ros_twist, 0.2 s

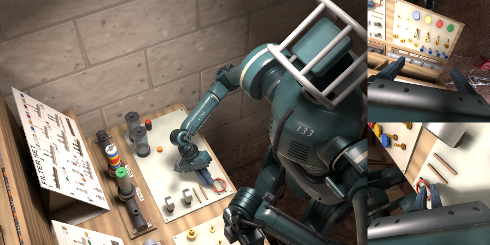R 268 -204 31, -20 60 -77, 63 -52 -57, 11. L 406 199 413, 0 0 -100, 0 100 0, 110. Base. Camera 721 586 1530, -27 -57 -78, -88 48 -5

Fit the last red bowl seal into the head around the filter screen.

right_twist: {linear: {x: 0.010, y: -0.013, z: 0.005}, angular: {x: 0.40, y: 0.49, z: -0.01}}
right_gripper: {position: 0.011}
left_twist: {linear: {x: 0.000, y: 0.000, z: 0.000}, angular: {x: 0.00, y: 0.00, z: 0.00}}
left_gripper: {position: 0.110}
cmd_vel: {linear: {x: 0.000, y: 0.000}, angular: {z: 0.00}}
